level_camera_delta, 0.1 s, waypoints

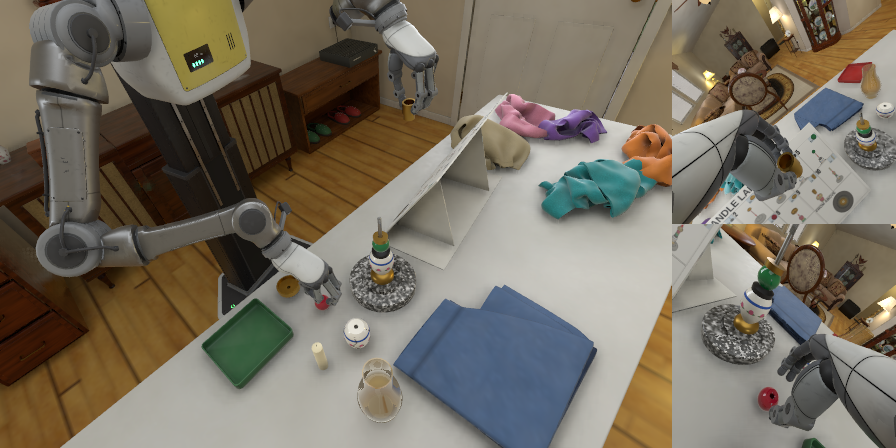R -119 650 444, 1 100 0, 86 -1 -52, 45, tips 14 20 134, 26 82 135, 7 82 135, -11 43 71. L 112 348 690, 0 100 0, -66 0 75, 20, tips 16 -33 133, 25 -71 135, 7 -68 135, -11 -47 60. Camera 1492, -9 70 71, 99 12 0

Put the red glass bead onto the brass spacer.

R500504500499500501501t499500500r500500500 L500500500500500500485t494481494i498512496m500505498r500500500
